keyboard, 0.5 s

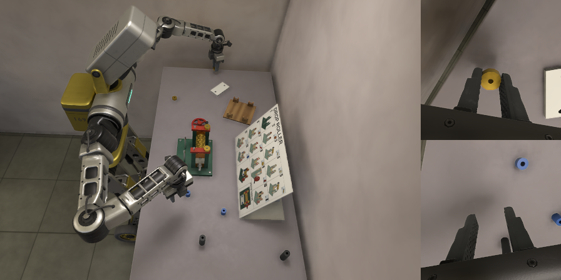R -64 1013 481, 0 100 0, 80 0 60, 36. L 97 1116 1354, 0 100 1, 37 0 -93, 24. Base. Camera 1166, 5 80 59, 100 -6 0

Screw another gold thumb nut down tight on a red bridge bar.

L> a14 r67 s90 q5 x10
